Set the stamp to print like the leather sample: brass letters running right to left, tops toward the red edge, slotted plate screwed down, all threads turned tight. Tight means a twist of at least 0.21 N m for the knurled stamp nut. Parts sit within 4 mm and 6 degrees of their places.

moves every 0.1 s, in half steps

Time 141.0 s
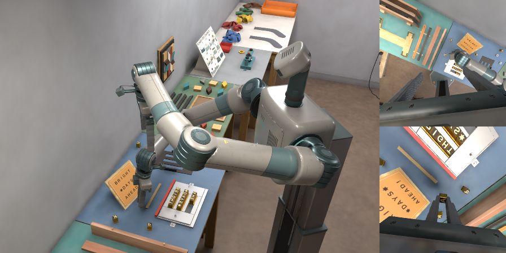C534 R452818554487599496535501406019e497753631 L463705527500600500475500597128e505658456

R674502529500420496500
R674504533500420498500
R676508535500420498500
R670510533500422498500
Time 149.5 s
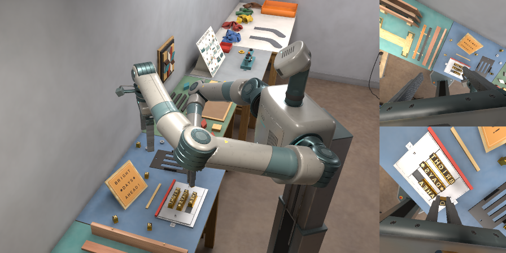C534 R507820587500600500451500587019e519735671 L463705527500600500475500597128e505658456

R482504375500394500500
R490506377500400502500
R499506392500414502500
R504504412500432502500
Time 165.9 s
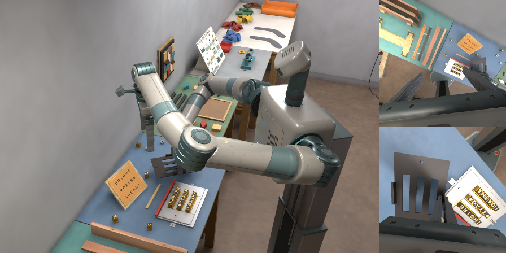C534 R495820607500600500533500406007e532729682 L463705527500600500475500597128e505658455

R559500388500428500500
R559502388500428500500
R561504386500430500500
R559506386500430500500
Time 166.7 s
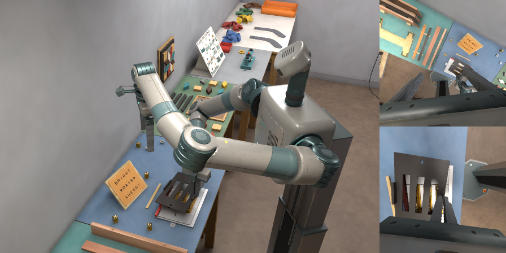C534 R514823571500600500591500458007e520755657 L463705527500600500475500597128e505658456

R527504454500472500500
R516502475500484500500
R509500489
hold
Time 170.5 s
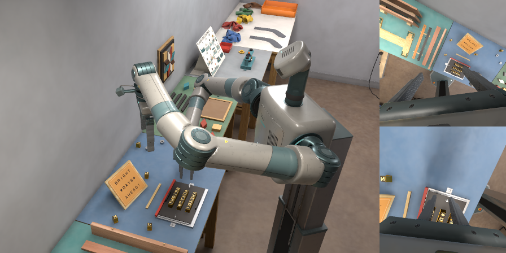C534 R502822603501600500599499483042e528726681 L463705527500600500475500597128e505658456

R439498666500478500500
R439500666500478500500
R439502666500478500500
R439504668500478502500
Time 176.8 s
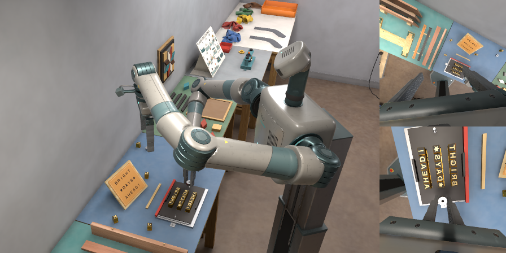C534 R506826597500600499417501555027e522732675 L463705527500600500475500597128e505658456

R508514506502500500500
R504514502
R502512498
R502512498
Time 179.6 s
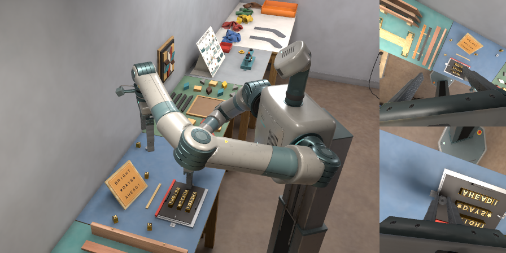C534 R506831598500600500474500404025e553762668 L463705527500600500475500597128e505658456

R502500496500652500500e574580433
R502500496500648500500
R502500496500626500500e548554445
R502500496500596500500e516522477
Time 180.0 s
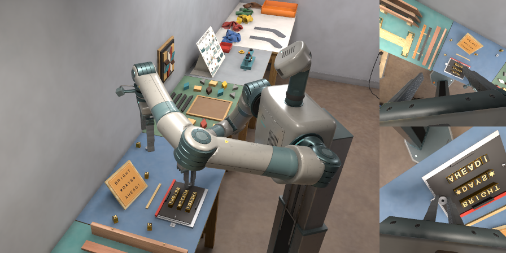C534 R506831598500600500412500453025e565774658 L463704527500600500475500597128e505658456

R502500496500558500500
hold
hold
hold
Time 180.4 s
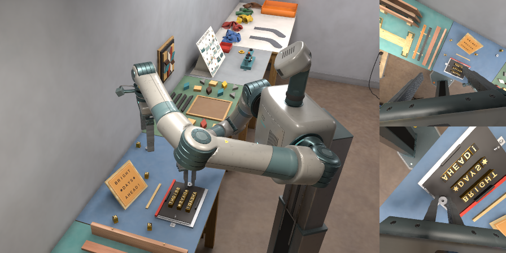C534 R506831598500600500405500469025e566775657 L463705527500600500475500597128e505658456

hold
R502500496500500500516
hold
hold
hold
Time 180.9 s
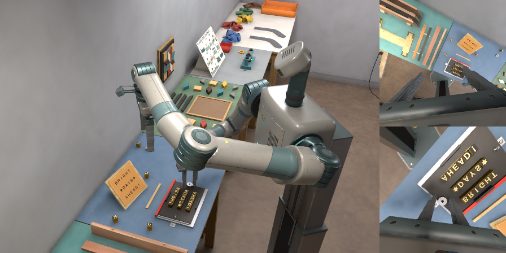C534 R506831597500600500405500470041e566775657 L463705527500600500475500597128e505658456

R502498498500484500500e472474524
R502496500500454500500e449450549
R502496502500416500500
R502496502500384500500
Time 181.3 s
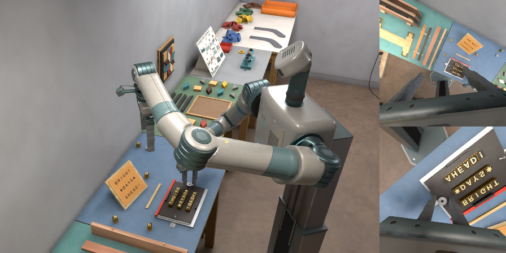C534 R506831597500600500414500449041e559769663 L463705527500600500475500597128e505658456

R502496500500362500500
R502496498500354500500
R504496498498350500500
R504498498498350500500
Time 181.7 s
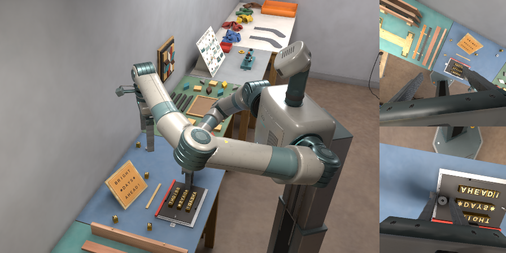C534 R506831597500600501480501402041e548758670 L463705527500600500475500597128e505658456

R504498500498350500500
R504498500500350500500
R502498500500350500500
R502498498500350500500
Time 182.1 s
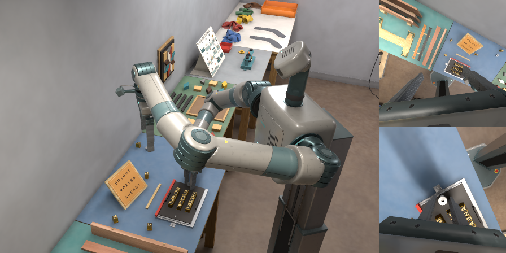C534 R506831598500600500564501423041e540749674 L463705527500600500475500597128e505658456

R502498498500350500500
R502498498500350498500
R502496500500348498500
R502498498500348498500
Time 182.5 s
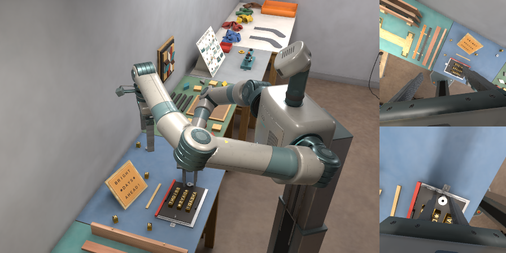C534 R506831598500600500600500501041e533743675 L463705527500600500475500597128e505658456

R502498500498350500500
R502498498498350500500
R502498498500350500500
R504498498500348500500
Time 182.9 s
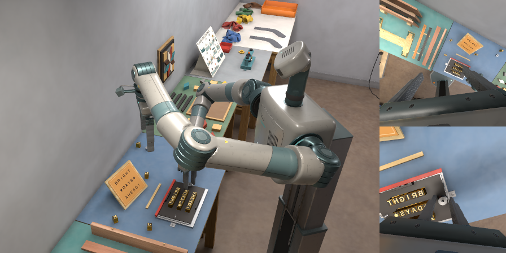C534 R506831598500600500562500578041e529739675 L463705527500600500475500597128e505658456

R502498500500348500500
R502498500500350500500
R502498498500350500500
R504498498500350500500
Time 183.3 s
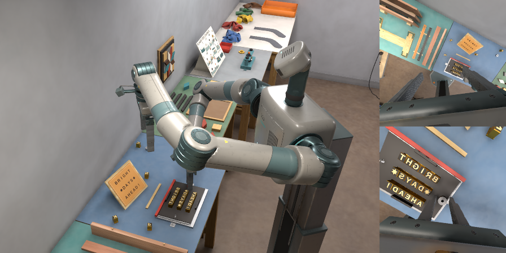C534 R506831598500600500478500598041e525735675 L463705527500600500475500597128e505658456

R504496498500364500500
R502498498500390500500
R502498498500426500460
R502498498500460500500
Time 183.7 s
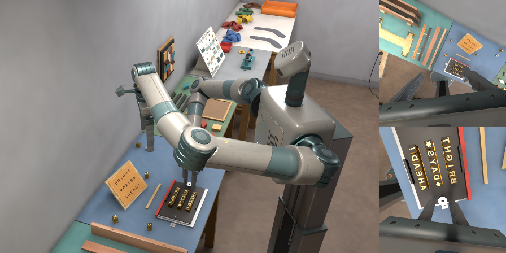C534 R506831598500600500421500561040e522732675 L463705527500600500475500597128e505658456

hold
hold
R502498498500518500500
R502498498500548500500
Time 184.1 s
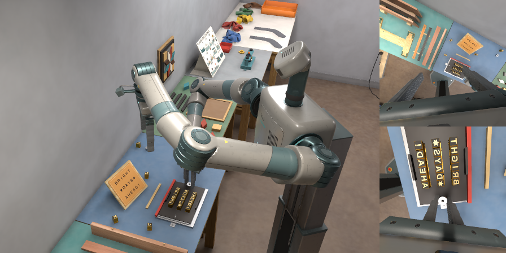C534 R506831598500600500417500555026e522732675 L463705527500600500475500597128e505658456

R502498498500584500500
R502498498500616500500
R502498498500636500500e514514501
R502498498500648500500
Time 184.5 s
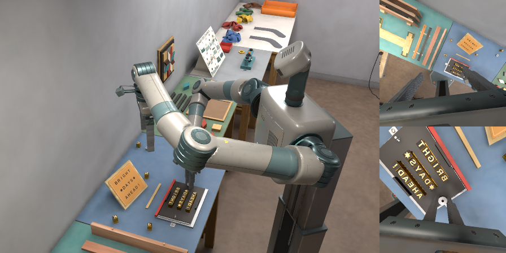C534 R506831598500600500464500593026e524734675 L463705527500600500475500597128e505658456

R502498498500650500500
R502498498500652500500
R502498498500650500500
R502498498500650500500
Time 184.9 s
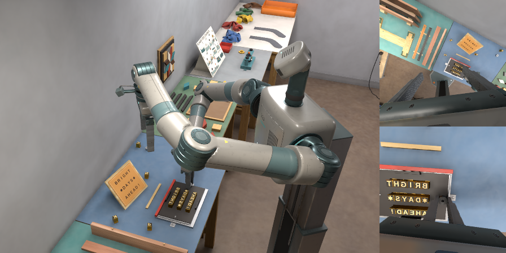C534 R506831598500600500549500587026e528738675 L463705527500600500475500597128e505658456

R502498498500650500500
R502498498500652500500
R502498498500652500500
R502498498500652500500
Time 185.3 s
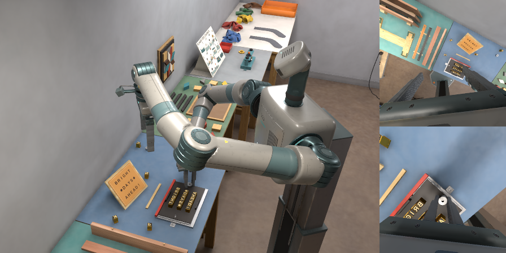C534 R506831598500600500599500516025e533742675 L463705527500600500475500597128e505658456

R502498498500650500500
R502498498500650500500
R502498498500652500500
R502498498500652498500
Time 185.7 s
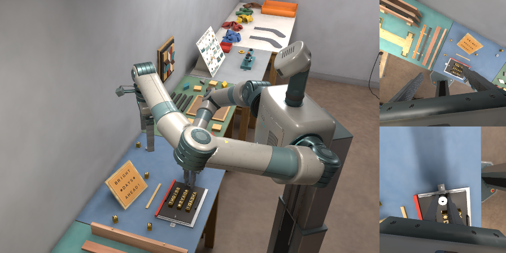C534 R506831598500600500575500433025e539748674 L463705527500600500475500597128e505658456

R502498498500652498500
R502498498500650498500
R502498498500650500500e543546479
R502498498500650500500
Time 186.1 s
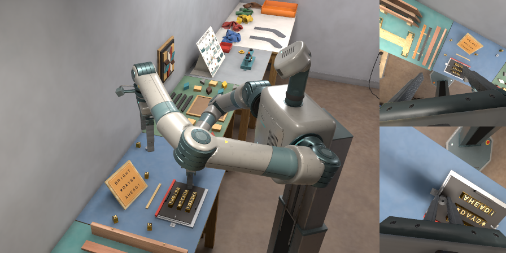C534 R506831598500600500495500400025e547756672 L463705527500600500475500597128e505658456

R502498498500652500500
R502498498500652500500
R502498498500636500500
R502498498500610500500
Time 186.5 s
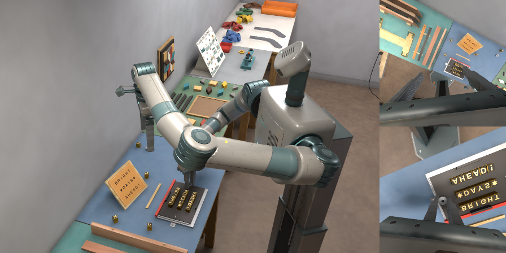C534 R506831598500600500426500433025e557766666 L463705527500600500475500597128e505658456

R502498498500574500500e521526477
R502498498500540500500
hold
hold
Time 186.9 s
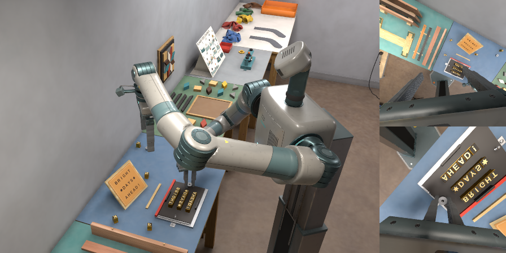C534 R506831598500600500405500470025e560769663 L463705527500600500475500597128e505658456

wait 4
R500498500
hold
hold
R500498498500500500516
hold
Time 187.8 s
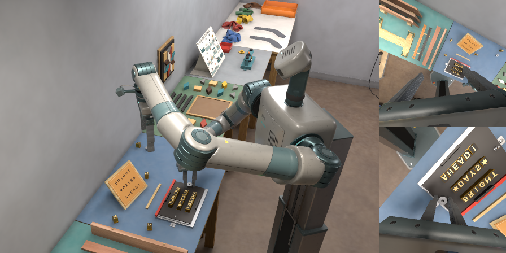C534 R506831598500600500405500470033e560769663 L463705527500600500475500597128e505658456

hold
hold
R504498498500482500500
R504496498500452500500
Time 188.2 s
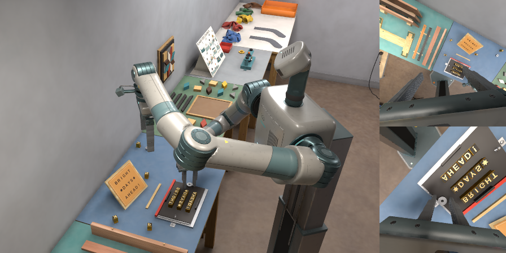C534 R506831598500600500406500465041e560769663 L463705527500600500475500597128e505658456

R502496498500416500500
R502498498500384500500
R502498500500364500500
R502498500500354500500
